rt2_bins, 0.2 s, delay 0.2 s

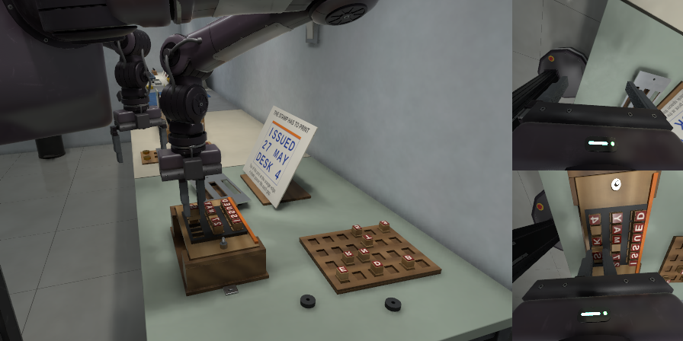R 264 -88 873, 0 -1 -100, 92 -40 0, 17. L 330 257 890, 0 0 -100, 99 -13 0, 110. Base. Camera -87 -661 1203, 63 69 -36, 74 -67 -1

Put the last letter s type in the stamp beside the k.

0 128 128 127 128 128 128 255 128 128 128 128 128 128 0 128 128 128
